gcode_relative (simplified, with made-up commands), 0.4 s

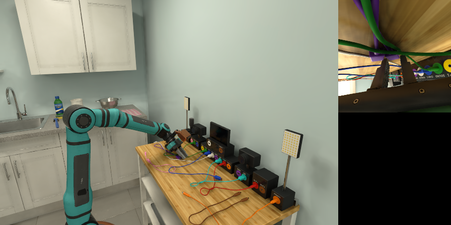R 695 -116 878, 23 -73 -64, 95 30 0, 23. Camera -49 -910 1482, 60 76 -27, 78 -62 -3

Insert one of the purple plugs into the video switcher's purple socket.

G91 G1 X-7.7 Y25.1 Z0.6 A0.0 B0.0 C0.0 S22.9
